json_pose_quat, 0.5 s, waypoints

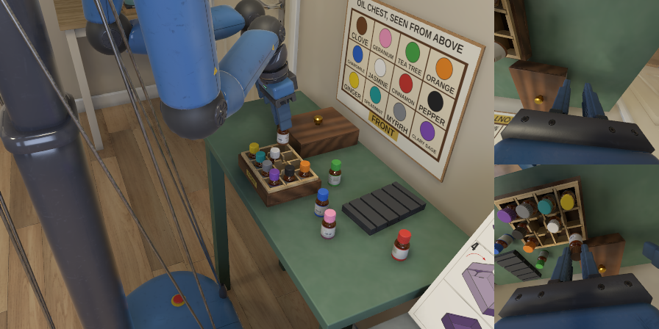R 382 45 121, 21 0 -98, 1 100 0, 20. L 409 199 112, 21 0 -98, -1 100 0, 25. Base. Camera -34 -762 657, 30 75 -59, 92 -38 -1
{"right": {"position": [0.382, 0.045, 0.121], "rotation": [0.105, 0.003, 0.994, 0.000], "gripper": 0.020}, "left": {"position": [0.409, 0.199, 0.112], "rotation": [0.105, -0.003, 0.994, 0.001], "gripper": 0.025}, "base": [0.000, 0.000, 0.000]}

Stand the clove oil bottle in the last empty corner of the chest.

{"right": {"position": [0.382, 0.045, 0.077], "rotation": [0.100, 0.003, 0.995, -0.002], "gripper": 0.000}, "left": {"rotation": [0.106, -0.002, 0.994, 0.001]}, "base": [-0.001, 0.000, 0.000]}
